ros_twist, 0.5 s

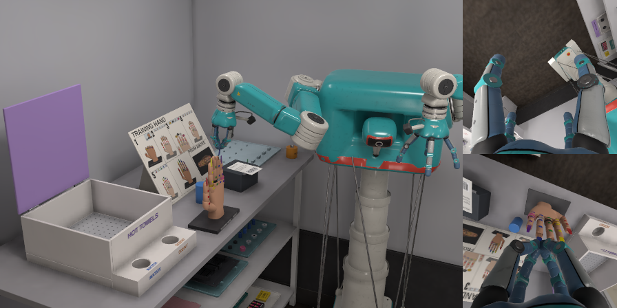R 314 -488 265, -1 -15 -99, 81 -58 8, 0, tips 0 -7 122, 5 0 122, 0 7 124, -6 0 122. L 488 148 348, 0 0 -100, 0 -100 0, 126, tips 0 73 123, 73 0 123, 0 -73 123, -73 0 123. Base. Camera 2011 64 921, -89 -27 -36, -29 96 0

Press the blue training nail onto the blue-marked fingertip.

right_twist: {linear: {x: 0.000, y: -0.005, z: -0.017}, angular: {x: 0.00, y: 0.00, z: 0.00}}
right_gripper: {position: 0.000}
right_thumb: {thumb_x: 0.000, thumb_y: 0.000, thumb_z: 0.000}
right_index: {index_x: 0.000, index_y: 0.000, index_z: 0.000}
right_middle: {middle_x: 0.000, middle_y: 0.000, middle_z: 0.000}
right_ring: {ring_x: 0.000, ring_y: 0.000, ring_z: 0.000}
left_twist: {linear: {x: 0.000, y: 0.000, z: 0.000}, angular: {x: 0.00, y: 0.00, z: 0.00}}
left_gripper: {position: 0.126}
left_thumb: {thumb_x: 0.000, thumb_y: 0.000, thumb_z: 0.000}
left_index: {index_x: 0.000, index_y: 0.000, index_z: 0.000}
left_middle: {middle_x: 0.000, middle_y: 0.000, middle_z: 0.000}
left_ring: {ring_x: 0.000, ring_y: 0.000, ring_z: 0.000}
cmd_vel: {linear: {x: 0.000, y: 0.000}, angular: {z: 0.000}}
